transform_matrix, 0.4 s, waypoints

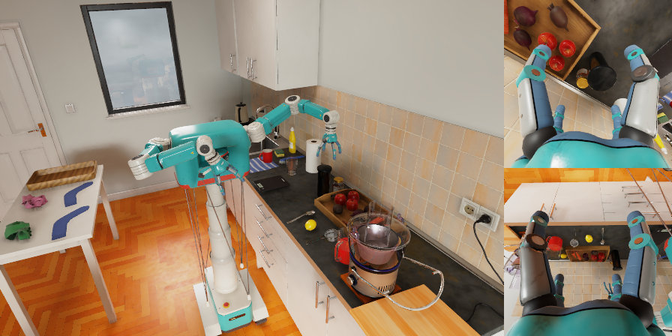R 430 -6 395, 1 43 -90, -70 65 31, 126, tips 0 -73 123, 72 0 123, 0 72 123, -72 0 123. L 230 648 330, 0 -1 -100, -13 -99 1, 124, tips 0 69 123, 69 0 123, 0 -69 123, -69 0 123. Base. Camera 1650 -311 1046, -86 29 -43, 35 94 -6
right matrix: -0.715 -0.699 0.008 0.430 -0.627 0.647 0.433 -0.006 -0.308 0.305 -0.901 0.395; gripper: 0.126; thumb: 0.000 -0.073 0.123; index: 0.072 0.000 0.123; middle: 0.000 0.072 0.123; ring: -0.072 0.000 0.123
left matrix: 0.992 -0.129 0.001 0.230 -0.129 -0.992 -0.015 0.648 0.003 0.014 -1.000 0.330; gripper: 0.124; thumb: 0.000 0.069 0.123; index: 0.069 0.000 0.123; middle: 0.000 -0.069 0.123; ring: -0.069 0.000 0.123
base: 0.000 0.000 0.000

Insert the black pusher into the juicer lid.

right matrix: -0.716 -0.698 0.005 0.432 -0.627 0.647 0.433 -0.006 -0.306 0.307 -0.901 0.395
left matrix: 0.992 -0.129 -0.002 0.233 -0.129 -0.991 -0.015 0.648 0.000 0.015 -1.000 0.330; gripper: 0.125; thumb: 0.000 0.069 0.124; index: 0.070 0.000 0.124; ring: -0.070 0.000 0.123
base: -0.060 0.000 0.000
